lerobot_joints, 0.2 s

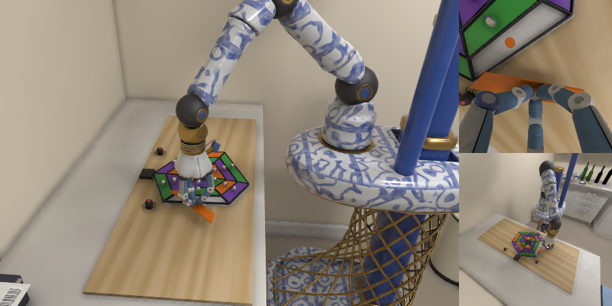R joints -13 41 21 101 -22 41 -73, 479 229 73, 1 -1 -100, -49 87 -1, 8, tips 0 -12 146, 10 6 147, -10 6 147. Torso joints 533. Base. Camera 348 993 675, 5 -86 -51, -100 -7 2
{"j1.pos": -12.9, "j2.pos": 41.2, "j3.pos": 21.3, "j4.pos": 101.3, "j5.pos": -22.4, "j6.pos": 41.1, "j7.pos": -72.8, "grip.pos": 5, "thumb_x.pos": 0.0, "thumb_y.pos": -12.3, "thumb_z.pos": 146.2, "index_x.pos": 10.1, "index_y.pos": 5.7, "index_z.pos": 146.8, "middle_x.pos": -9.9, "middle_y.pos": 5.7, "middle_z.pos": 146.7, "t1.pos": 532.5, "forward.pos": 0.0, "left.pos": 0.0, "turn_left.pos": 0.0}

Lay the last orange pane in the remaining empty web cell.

{"j1.pos": -4.8, "j2.pos": 41.2, "j3.pos": 26.6, "j4.pos": 104.7, "j5.pos": -28.0, "j6.pos": 40.2, "j7.pos": -93.6, "grip.pos": 0, "thumb_x.pos": 0.0, "thumb_y.pos": -4.2, "thumb_z.pos": 142.0, "index_x.pos": -1.3, "index_y.pos": -0.7, "index_z.pos": 140.4, "middle_x.pos": 0.7, "middle_y.pos": -0.4, "middle_z.pos": 140.9, "t1.pos": 532.6, "forward.pos": 0.0, "left.pos": 0.1, "turn_left.pos": 0.0}
